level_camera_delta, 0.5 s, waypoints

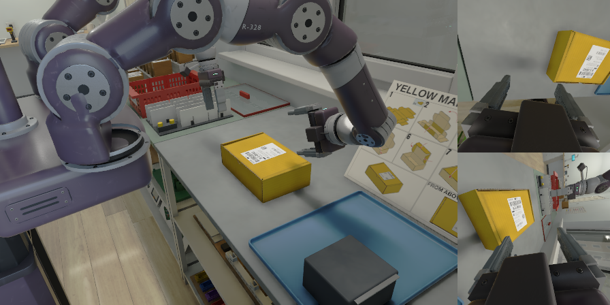R 157 357 744, -47 39 79, -19 -92 34, 94. L -68 381 1024, 11 97 -21, 45 -24 -86, 94. Base. Camera 1323, -3 48 88, 100 6 0

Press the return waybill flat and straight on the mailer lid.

done
